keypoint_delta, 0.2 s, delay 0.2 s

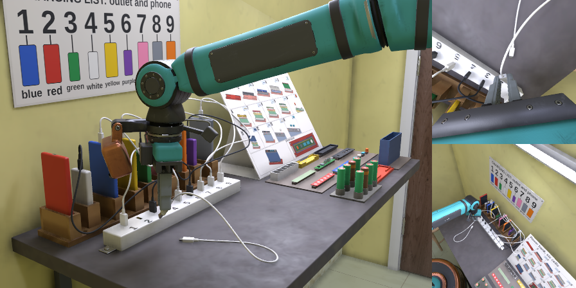R -100 311 827, -4 100 -1, 26 0 -97, 15. Base. Camera 384, 0 23 97, 100 1 0

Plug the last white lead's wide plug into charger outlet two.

R458503482562490520565490554 B500500500
